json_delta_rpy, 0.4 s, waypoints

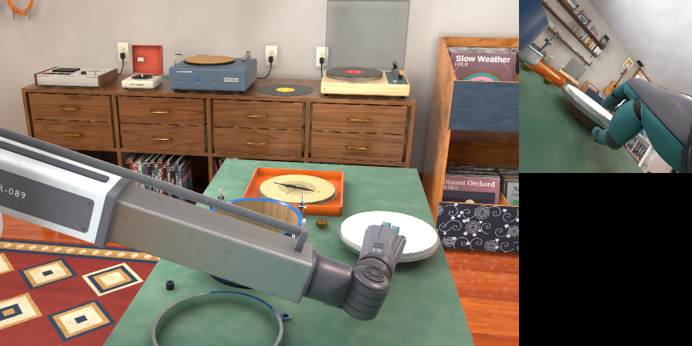R 869 -54 49, 45 62 -64, 38 52 77, 44, tips 15 18 122, 21 77 123, 4 77 123, -12 78 119, -27 79 107. Base. Camera 384 -954 592, 24 91 -35, 97 -25 0

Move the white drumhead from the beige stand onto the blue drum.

{"arm": {"position": {"x": 12.1, "y": 22.3, "z": -11.4}, "rotation": {"roll": -0.1, "pitch": 0.0, "yaw": 0.0}, "grip": 0.46, "thumb": {"thumb_x": 0.0, "thumb_y": 1.0, "thumb_z": 0.0}, "index": {"index_x": 0.0, "index_y": -0.4, "index_z": 0.0}, "middle": {"middle_x": 0.0, "middle_y": -0.5, "middle_z": 0.0}, "ring": {"ring_x": 0.0, "ring_y": -0.3, "ring_z": 0.0}, "little": {"little_x": 0.0, "little_y": -0.3, "little_z": 0.3}}, "base": {"forward": 0.0, "left": -0.1, "turn_left": 0.0}}
